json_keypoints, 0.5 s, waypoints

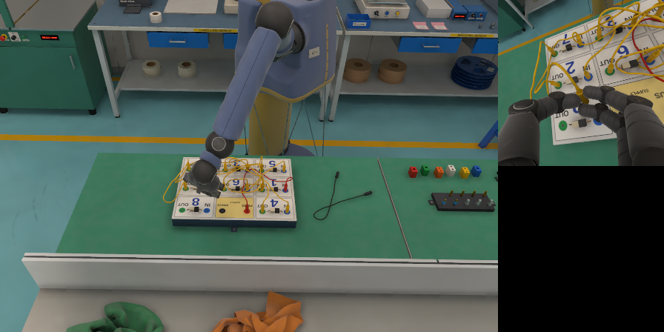R 339 -924 122, -46 31 -83, 83 48 -28, 0, tips 0 -12 159, 15 12 161, -15 6 157. Base. Camera 1167 -1550 1194, -50 53 -68, 71 70 2
{"arm": {"points": [394.0, -961.7, 221.5, 330.3, -928.9, 124.8, 346.9, -919.4, 119.1], "thumb": [0.0, -11.9, 158.5], "index": [15.2, 11.7, 160.9], "middle": [-15.2, 6.1, 156.8]}, "base": [0.0, 0.0, 0.000]}

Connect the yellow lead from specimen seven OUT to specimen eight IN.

{"arm": {"points": [397.0, -963.4, 187.1, 330.6, -926.9, 93.5, 347.1, -917.2, 87.7], "thumb": [0.0, -2.0, 150.6], "index": [15.2, -5.3, 150.0], "middle": [-15.2, 13.2, 161.8]}}
